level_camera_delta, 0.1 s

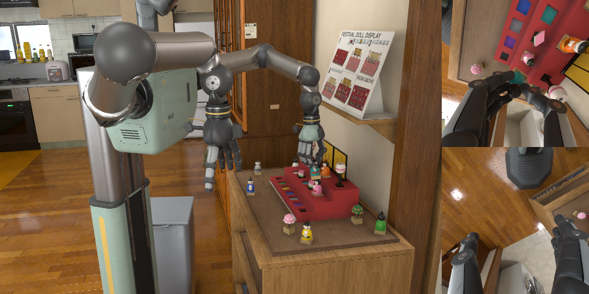R -15 358 901, 0 100 0, 36 0 93, 126, tips 0 -75 145, 23 74 147, 0 74 147, -23 74 147. L 320 498 1338, 6 100 -7, 88 -2 47, 16, tips 0 17 144, 23 -10 146, 0 -17 147, -23 -10 146. Base. Camera 727, -1 30 95, 100 4 0

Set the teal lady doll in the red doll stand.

R500500500500500500500 L485490538502538495485t500496499i500500500m500506498r500500499 B500500500
